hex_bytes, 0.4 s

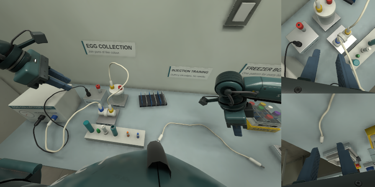R 365 357 182, 50 83 -25, 45 0 89, 33. L -275 230 293, 36 86 35, 47 16 -87, 31. Base. Camera 483, 0 69 72, 100 0 0

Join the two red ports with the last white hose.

800800800800800800B45800800800800800800B8F6E56CA800
